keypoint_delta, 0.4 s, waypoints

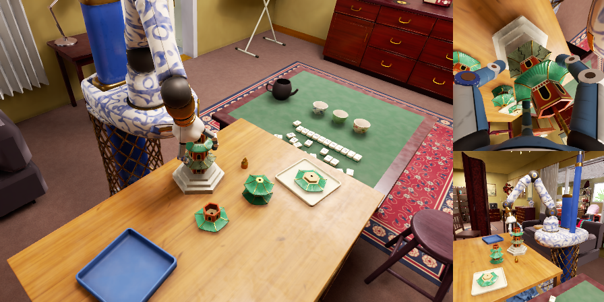R -67 603 723, 13 94 31, 38 -34 86, 98, tips 0 -51 147, 54 25 147, -55 25 147. Base. Camera 757, 3 64 76, 100 -5 0

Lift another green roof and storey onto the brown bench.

R522345554459459404452565388t500499500i484497500m516497500 B500500500
